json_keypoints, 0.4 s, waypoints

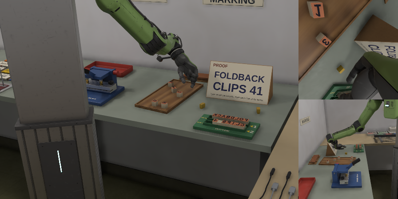R 233 -521 102, -93 9 -36, 15 -79 -59, 17, tips 15 24 125, 15 69 125, 6 43 74, -10 40 66. Base. Camera -1503 -278 813, 91 -4 -41, -7 -100 -6
{"arm": {"points": [344.4, -532.6, 145.3, 230.2, -506.9, 113.3, 235.6, -536.0, 91.7], "thumb": [14.8, 24.5, 124.7], "index": [14.8, 69.2, 125.4], "middle": [6.2, 43.0, 74.1], "ring": [-9.8, 40.1, 66.1]}, "base": [0.0, 0.0, 0.000]}

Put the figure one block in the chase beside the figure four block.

{"arm": {"points": [356.1, -538.5, 161.8, 264.1, -492.2, 97.6, 262.3, -526.4, 85.8], "thumb": [15.0, 25.4, 124.3], "index": [14.6, 68.9, 125.4], "middle": [6.1, 43.2, 74.4], "ring": [-9.8, 40.1, 65.5]}}
